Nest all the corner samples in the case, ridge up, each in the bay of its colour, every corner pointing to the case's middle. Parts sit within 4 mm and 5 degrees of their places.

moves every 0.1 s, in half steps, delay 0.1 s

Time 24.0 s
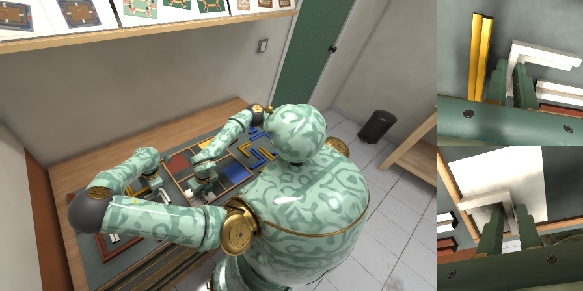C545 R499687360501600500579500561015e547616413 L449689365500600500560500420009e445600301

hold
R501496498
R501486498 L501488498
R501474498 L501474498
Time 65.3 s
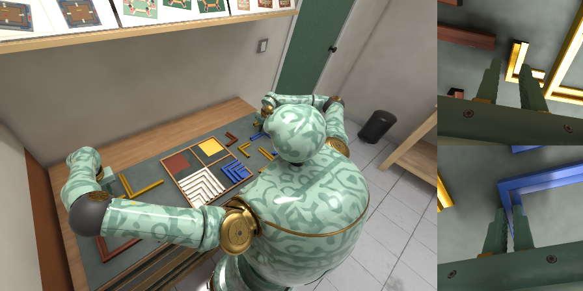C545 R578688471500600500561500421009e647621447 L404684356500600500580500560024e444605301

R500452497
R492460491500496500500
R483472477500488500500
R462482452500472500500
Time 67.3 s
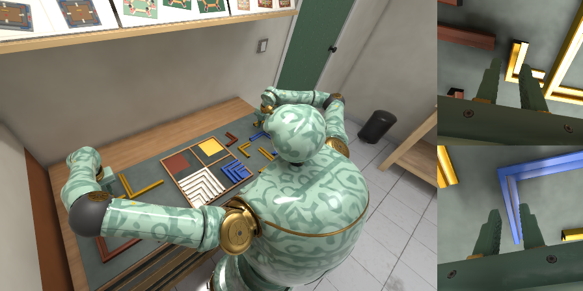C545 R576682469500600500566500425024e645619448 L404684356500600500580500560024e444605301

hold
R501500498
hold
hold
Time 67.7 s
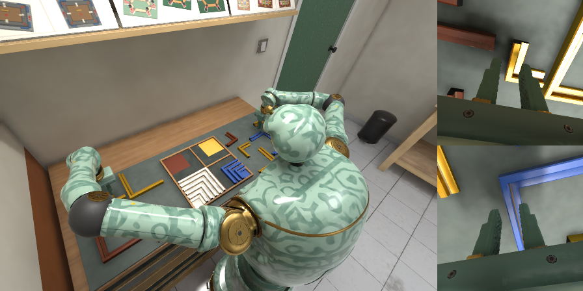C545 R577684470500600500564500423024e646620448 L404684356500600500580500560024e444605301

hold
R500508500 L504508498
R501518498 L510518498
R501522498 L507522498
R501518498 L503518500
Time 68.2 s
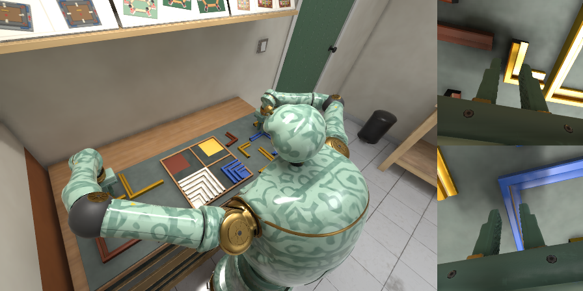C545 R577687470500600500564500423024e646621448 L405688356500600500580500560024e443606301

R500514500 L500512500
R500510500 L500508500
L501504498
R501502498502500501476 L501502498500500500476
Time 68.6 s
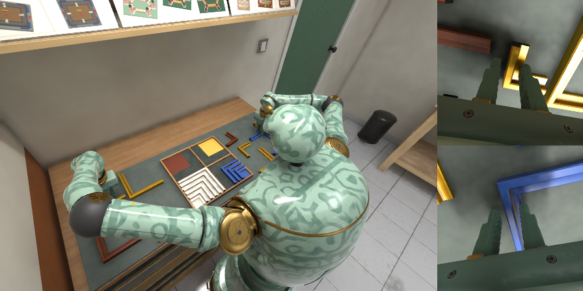C545 R577689470500600500564500424024e645622448 L405690356500600500580500560024e443606301

hold
hold
R500500500
R500498500 L500498500
R500488500 L500488500
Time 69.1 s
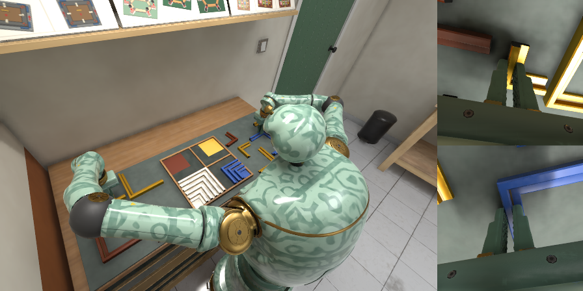C545 R577689470500600500564500423009e646622448 L405690356500600500580500560009e443606301

R500474500 L500474500
R501460498 L501460498
R501452496 L503452497
R494460489498496499500 L507458495
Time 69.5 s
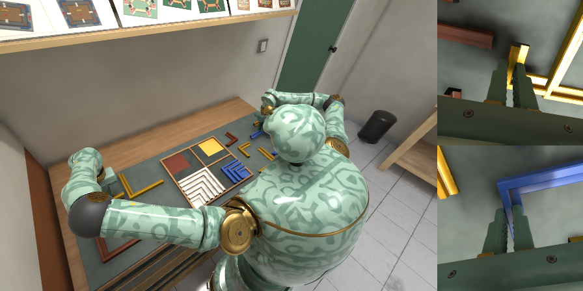C545 R577682470500600501564501424009e646619447 L405682356500600500580500560009e444603300

R483474477498488499500 L511470494
R462482452500472500500 L523474488
R443484428500460500500 L536472483
R429484408500450500500 L545468478
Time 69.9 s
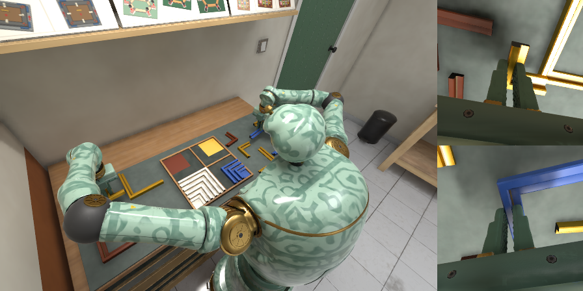C545 R569678461500600500577500437009e641617449 L409676354499600500580500560009e446600294

R424488398500444500500e430476517 L549470476
R420490394499442502500e416476515 L551472475
R418492393499440502500 L552472473
R420496394499440502500 L552474473
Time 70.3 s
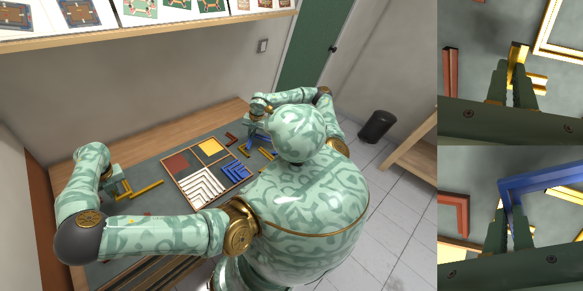C545 R555676442500600501595500468009e629613452 L418671350499600501580500560009e448598287

R418496396499442502500 L553476475e512504458
R417498394499442502500 L552478476
R417500394499440502500 L551480475
R417502394499440502500 L551482475
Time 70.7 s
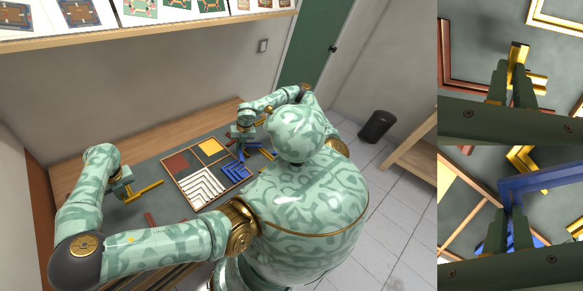C545 R536675417500600501599500517009e599609451 L430665344499600501580500560009e452598275

R420504394499442502500 L553484475
R424506401499446502500 L549490476
R434508414499452502500 L542494478
R451512440499466502500 L530500486e504512483
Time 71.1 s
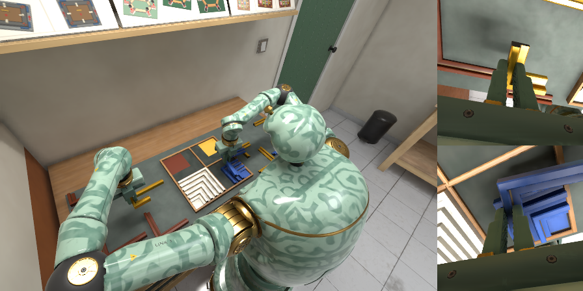C545 R522676398500600500587500550009e581609444 L439663340499600501580500560009e454599270

R472514465499480502500 L519506493
R488510487
R495504496 L504502498
hold
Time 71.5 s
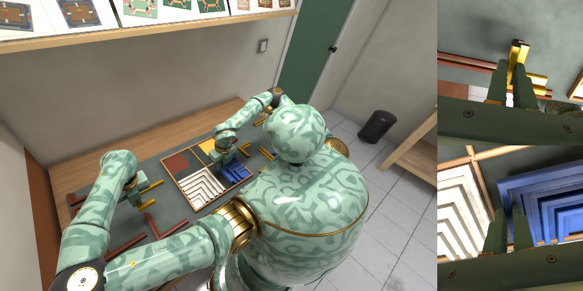C545 R516679391500600500579500561009e571610438 L442664339500600500580500560009e455601267

hold
L500498500
hold
L500500494500498500500
L498500490500494500500
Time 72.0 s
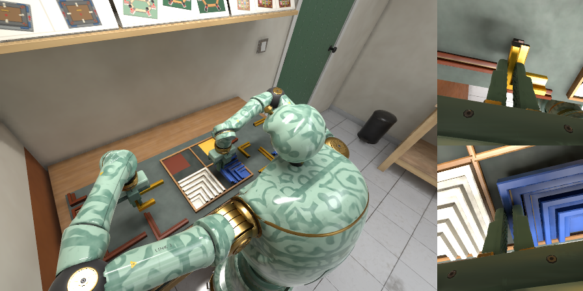C545 R516679391500600500580501561009e571610438 L442664338500600500580500560009e455601267

L497502485500492500500
L497504482500488500500
L499508480500486500500e502524483
L503512481498486499500e494546482
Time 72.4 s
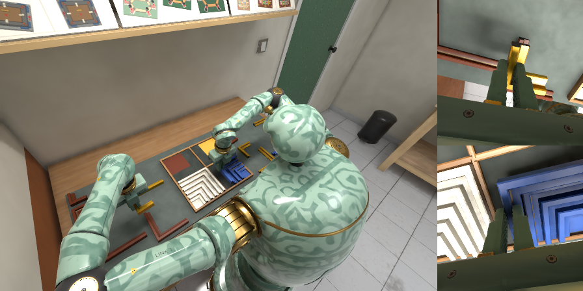C545 R516679391500600500580501561009e571610438 L442665335500600501574500567009e456604263

L507514485498486499500e489570482
L509516492500488500500e485584493
L508512499e485580503
L509510502497498500500e486562507
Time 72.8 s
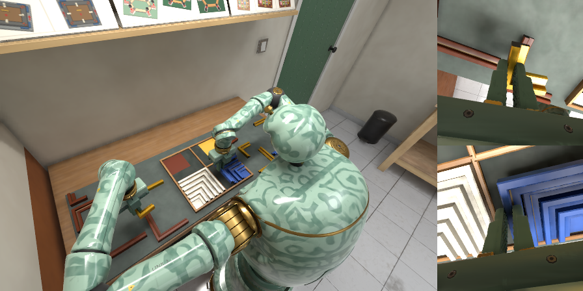C545 R516679391500600500580501561009e571610438 L443668333500600501569499573009e454616261

L509508505497498500500e488544511
L511510509500498500500e491530511
L512508510e490526512
L515510516e488526516
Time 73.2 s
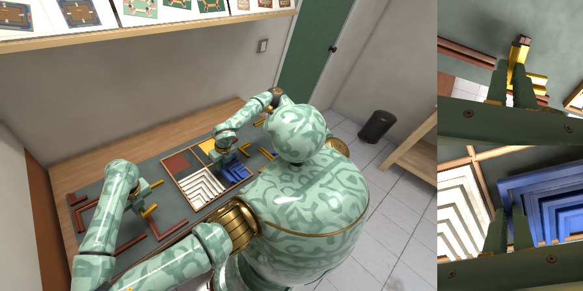C545 R516679391500600500580500561009e571610438 L445670335500600500568500574009e451628264

L516506521500502500500e486518522
L518506526500504500500e485510524
L519502530500506500500e484504528
L521500531500506500500e484500531
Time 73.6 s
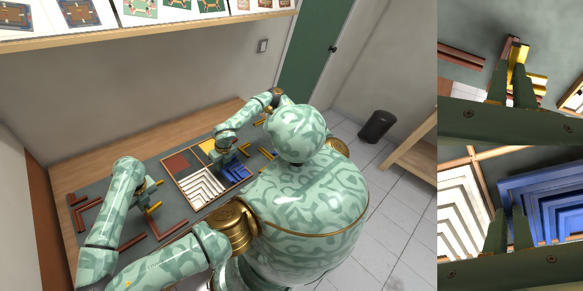C545 R516679391500600500580500561009e571610438 L448671339500600500569500572009e449630267

L521496531500508500500e485496529
L518492531501510498500e487490528
L516490530501510498500e487486534
L515488529500508500500e488482529
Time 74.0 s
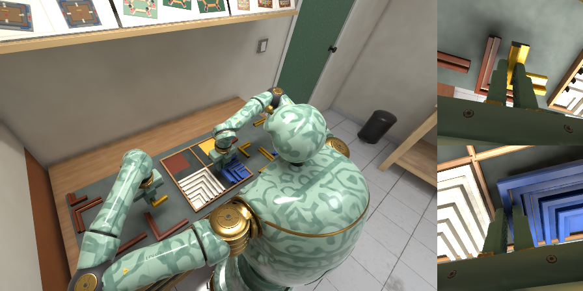C545 R516679391500600500580500561009e571610438 L452671346500600500574500568009e446630274

L513486525500508500500e491480526
L511484520500508500500e493476520
L507484516500508500500e496474517
L504484514e497478513
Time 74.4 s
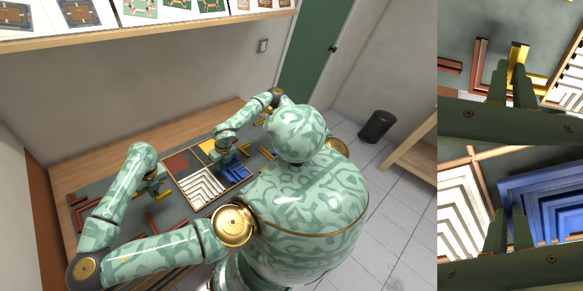C545 R516679391500600500580500561009e571610438 L454668352500600500578500563009e444624281

L502484510502504501500e498482509
L502486507e499482507
L500486506500502500500e500482503
L500490503e500486503
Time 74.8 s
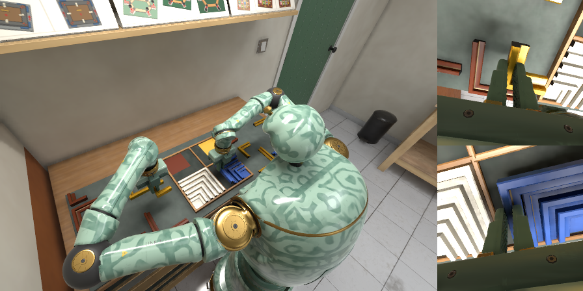C545 R516679391500600500580500561009e571610438 L454665353500600500579500561009e443621282

L500494500
hold
hold
hold
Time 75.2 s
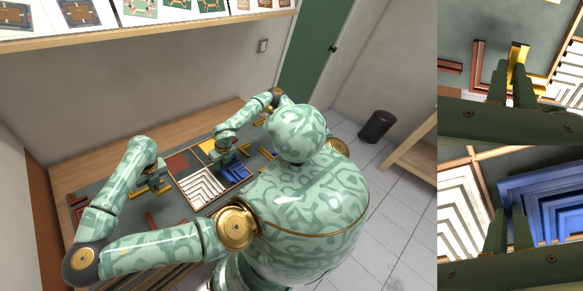C545 R516679391500600500580501561009e571610438 L454664354500600500579500561009e443619283

hold
R500512500
R500524500
R500528500
R501524498
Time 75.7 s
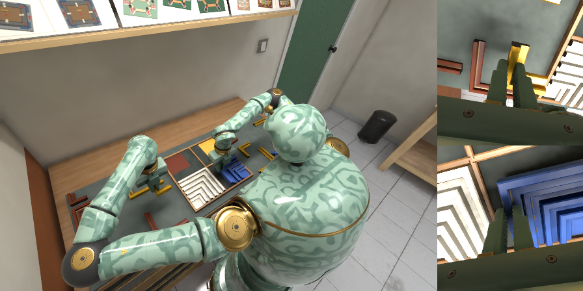C545 R516682391500600500580500561009e570612438 L454664354500600500579500561009e443619283

R504518498
R504514498
R503508500
R501504498500500500510
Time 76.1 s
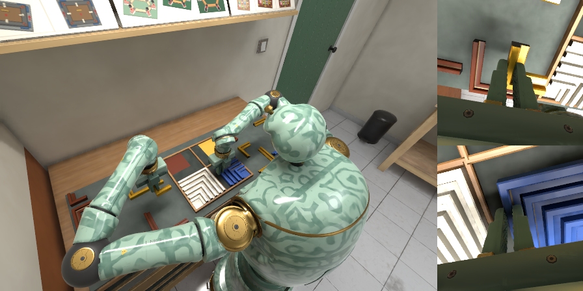C545 R517686391500600500580501561009e570614439 L454664354500600500579500561009e443619283

R501500498500500500504
hold
R500488500
R500474500
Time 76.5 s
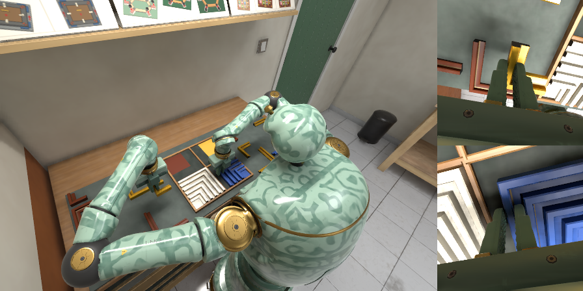C545 R517686391500600500580500561013e570615439 L454664354500600500579500561009e443619283

R501460498
R503454500500500500511 L502498501
R509462508500504500500 L508492509
R520476520500512500500 L513488522
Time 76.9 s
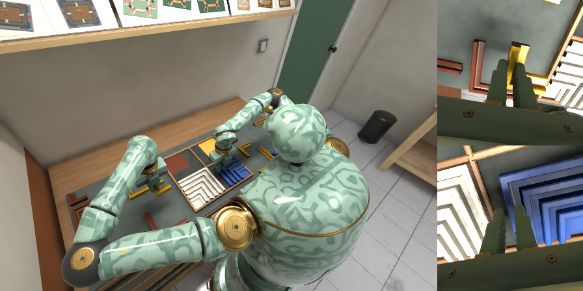C545 R517678391499600500580501560024e572609439 L454664354500600500579500561009e443619284

R544488541500524500500 L526492546
R565492559500536500500 L539496571500502500500
R582496573500546500500 L551500588
R593498580501550498500 L557504596
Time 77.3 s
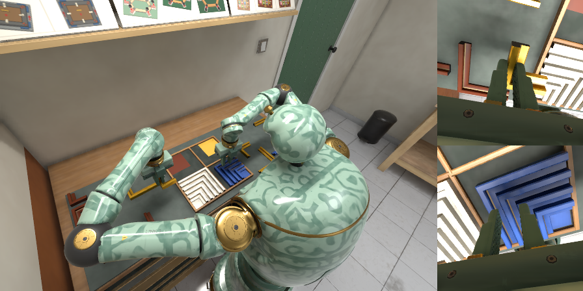C545 R527676401499600500590501543024e588608447 L460663365500600499580500560009e441614299

R598500579501552498500 L559508601
R601500576501554498500 L557508602
R605504571498554499500 L559510601
R606506567498552499500 L559512601
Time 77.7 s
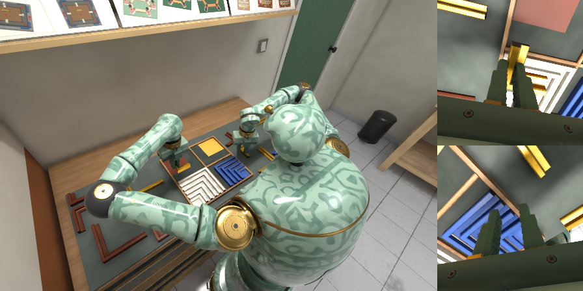C545 R545676416499600500599501510024e608609452 L471664384500600499580500560009e443612318

R611506561501554498500 L557514602
R615506557501554498500 L557516602
R619510552500554497500 L556516601
R621512549500552497500 L557518599
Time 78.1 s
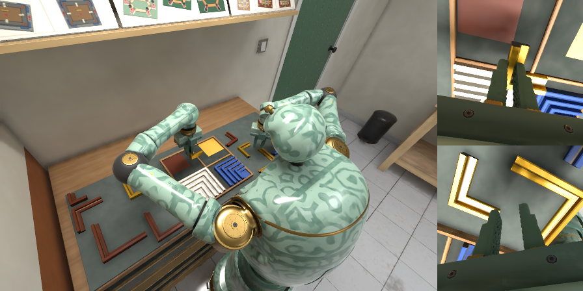C545 R568677430499600500596501472024e638614450 L483667405501600499580500560009e451612341

R625514544500554497500 L559520601
R626514537501552498500 L556520601
R619516534501548498500 L551522594
R606518527500544497500 L546522582506500500500
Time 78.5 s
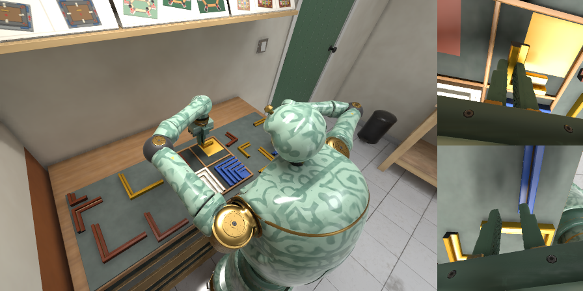C545 R594680439499600500578501438024e667624435 L495672427501600499580500560009e466615361

R575518520500532497500 L533522557
R545516512500518497500 L517518533
R519510506 L504512514
R504502501501502498500
